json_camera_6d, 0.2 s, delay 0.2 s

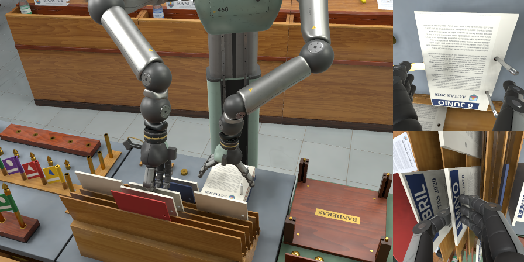R -113 158 1217, -4 93 37, 33 -34 88, 4, tips 0 -13 145, 23 9 146, 0 9 146, -23 9 147. L 102 162 1536, -3 80 60, 93 24 -27, 126, tips 0 90 135, 23 -87 139, 0 -87 139, -23 -87 139. Base. Camera 1165, -6 -78 -62
{"right": {"position": [-0.113, 0.158, 1.217], "rotation": [-0.943, -0.159, 0.294, 0.331, -0.340, 0.880], "gripper": 0.004, "thumb": [0.000, -0.013, 0.145], "index": [0.023, 0.009, 0.146], "middle": [0.000, 0.009, 0.146], "ring": [-0.023, 0.009, 0.147]}, "left": {"position": [0.102, 0.162, 1.536], "rotation": [0.362, -0.554, 0.750, 0.932, 0.237, -0.275], "gripper": 0.126, "thumb": [0.000, 0.090, 0.135], "index": [0.023, -0.087, 0.139], "middle": [0.000, -0.087, 0.139], "ring": [-0.023, -0.087, 0.139]}, "base": [0.000, 0.000, 0.000]}

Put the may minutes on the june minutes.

{"right": {"position": [-0.110, 0.109, 1.194], "rotation": [-0.943, -0.162, 0.289, 0.330, -0.371, 0.868], "gripper": 0.000, "thumb": [0.000, 0.004, 0.136], "index": [0.023, 0.001, 0.142], "middle": [0.000, 0.000, 0.142], "ring": [-0.023, 0.000, 0.143]}, "left": {"position": [0.088, 0.080, 1.475], "rotation": [0.463, -0.175, 0.869, 0.826, 0.439, -0.352], "gripper": 0.126, "thumb": [0.000, 0.092, 0.133], "index": [0.023, -0.092, 0.135], "middle": [0.000, -0.091, 0.136], "ring": [-0.023, -0.091, 0.136]}, "base": [0.000, 0.000, 0.000]}
